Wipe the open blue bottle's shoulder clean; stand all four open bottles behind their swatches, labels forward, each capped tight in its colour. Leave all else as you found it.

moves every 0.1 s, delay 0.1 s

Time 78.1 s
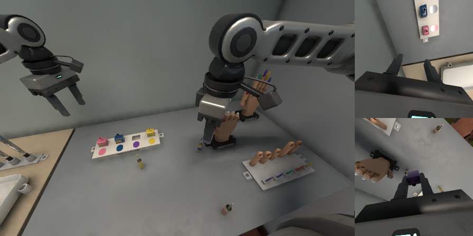C541 R520561306501600500461500408030e594513308 L411561334500600500483500401056e392524267 E484541

R441505513500448501500e443502524
R443509516499448501500e445505518
R446514520500448501500
R448519524500447501500
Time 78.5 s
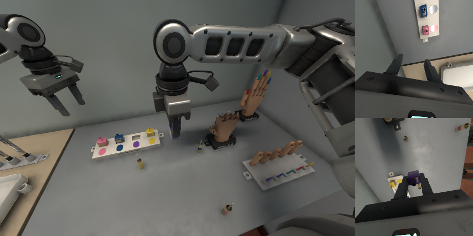C541 R493564313501600500545499411030e564515320 L411561334500600500483500401056e392524267 E484541

R450523526500447501500
R451527527500448501500e454517503
R453529527500449501500
R455529527501451501500
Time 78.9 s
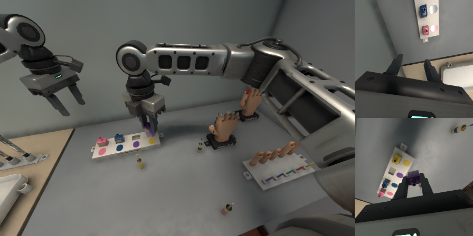C541 R473575323501600499594499467030e545523321 L411561334500600500483500401056e392524267 E484541

R461528524501457501500
R469525519501465501500
R477520514501474501500
R484516510500483501500
